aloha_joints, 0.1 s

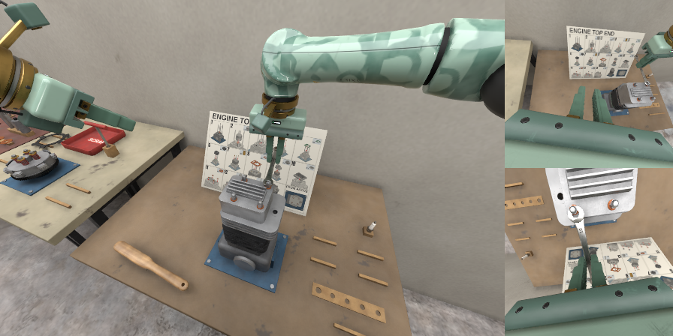R joints 124 14 -108 80 144 -99 105, 542 -52 285, 2 0 -100, 24 97 1, 10. L joints 100 70 -58 125 -115 88 -2, 492 236 405, 59 -40 -70, -57 -82 0, 15. Torso joints 266. Base. Head 0 41. Camera 181 1 568, 75 0 -66, 0 -100 0
[1.744, 1.220, -1.005, 2.184, -2.003, 1.537, -0.039, 0.14, 2.157, 0.245, -1.883, 1.393, 2.509, -1.727, 1.835, 0.09, 0.266, 0.000, 0.000, 0.000, 0.001, 0.722]

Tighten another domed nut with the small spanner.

[1.745, 1.219, -1.006, 2.185, -2.003, 1.538, -0.038, 0.14, 2.144, 0.238, -1.865, 1.387, 2.503, -1.740, 1.780, 0.00, 0.266, 0.000, 0.000, 0.000, 0.001, 0.722]
